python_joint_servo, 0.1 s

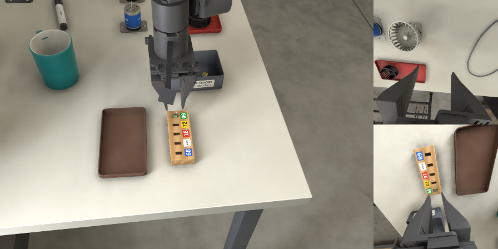R joints 22 29 83 67 91 -72, 439 -197 55, 2 0 -100, -100 -6 -2, 26. L joints 1 20 81 75 90 -1, 397 296 117, 7 0 -100, 3 100 0, 75. Camera 416 -642 562, 7 61 -79, 100 -6 4
right.servo_j([0.377, 0.513, 1.440, 1.169, 1.581, -1.258])
right.gripper.move(0.026)
left.servo_j([0.011, 0.355, 1.410, 1.308, 1.568, -0.015])
left.gripper.move(0.075)

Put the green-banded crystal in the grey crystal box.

right.servo_j([0.377, 0.515, 1.442, 1.162, 1.581, -1.260])
